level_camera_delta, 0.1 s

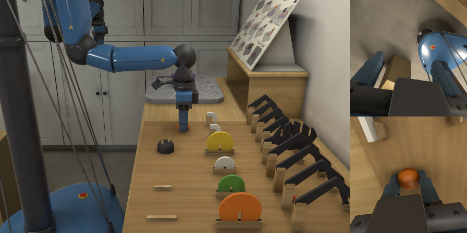R 28 446 1010, 0 100 0, 0 0 -100, 40. L -381 344 1712, 0 100 1, 39 1 -92, 94. Base. Camera 470, 0 38 92, 100 -1 0

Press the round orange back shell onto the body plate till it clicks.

R500491501500500500490 L500500500 B500500500
